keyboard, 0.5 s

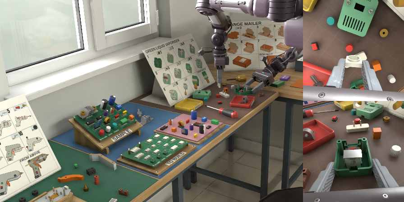R 456 720 1989, -81 45 -38, -42 1 91, 65. L 296 645 1942, 0 100 0, 10 0 100, 29. Base. Camera 1478, -2 36 93, 100 6 0

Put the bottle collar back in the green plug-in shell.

R> x10 L> d87 w18 q23 x29
